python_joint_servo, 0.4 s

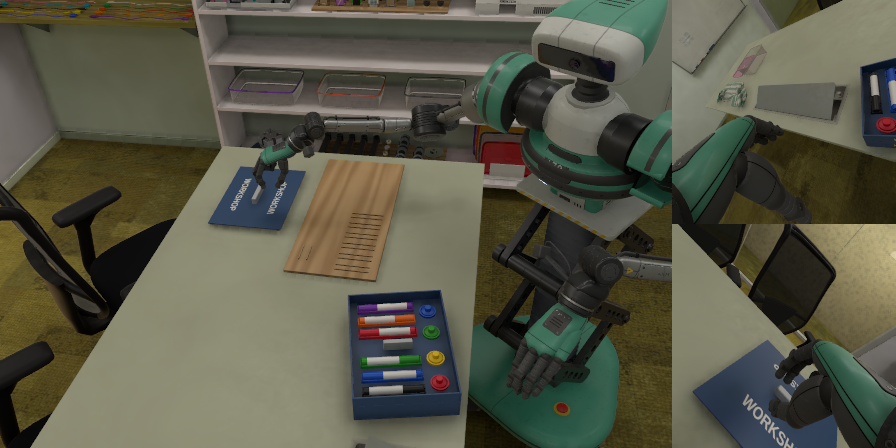R joints 10 50 23 76 39 -51 8, 493 -680 110, 18 -11 -98, 82 -53 21, 27, tips 15 26 125, 24 68 125, 7 68 126, -10 40 66, -21 39 60. L joints 71 69 -56 110 61 -72 39, 547 295 246, 1 0 -100, -100 0 -1, 96, tips 15 12 123, 21 -106 124, 4 -106 125, -13 -107 122, -28 -104 102. Torso joints 248. Base. Camera 1240 693 1196, -45 -64 -63, -79 61 -6
right.servo_j([0.168, 0.881, 0.406, 1.319, 0.674, -0.898, 0.143])
right.gripper.move(0.027)
right.move_thumb(0.015, 0.026, 0.125)
right.move_index(0.024, 0.068, 0.125)
right.move_middle(0.007, 0.068, 0.126)
right.move_ring(-0.010, 0.040, 0.066)
right.move_little(-0.021, 0.039, 0.060)
left.servo_j([1.241, 1.198, -0.981, 1.913, 1.072, -1.255, 0.681])
left.gripper.move(0.096)
left.move_thumb(0.015, 0.012, 0.123)
left.move_index(0.021, -0.106, 0.124)
left.move_middle(0.004, -0.106, 0.125)
left.move_ring(-0.013, -0.107, 0.122)
left.move_little(-0.028, -0.104, 0.102)
torso.move(0.248)
base.move(0.000, 0.000, 0.000)

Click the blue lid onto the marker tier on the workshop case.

right.servo_j([0.344, 0.873, 0.347, 1.069, 0.458, -0.772, 0.285])
right.move_index(0.024, 0.067, 0.125)
right.move_little(-0.022, 0.039, 0.059)
